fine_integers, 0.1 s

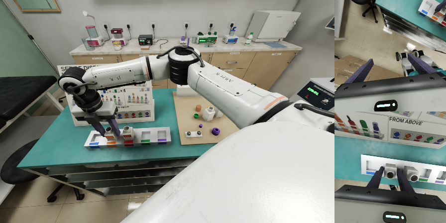R 504 -7 63, 0 -1 -100, -54 -84 0, 50. L 330 310 250, 0 0 -100, 0 -100 0, 128. Base. Head -36 46. Camera 135 -47 485, 56 -41 -72, -59 -81 0
50379,-657,6288,30106,-8789,49,4977,33011,31014,25006,31408,22,8,12800,0,0,0,-6272,8027

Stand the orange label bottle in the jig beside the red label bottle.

50388,-648,6234,30120,-8791,72,5238,33015,30992,25024,31408,22,5,12800,-17,0,0,-6269,8026
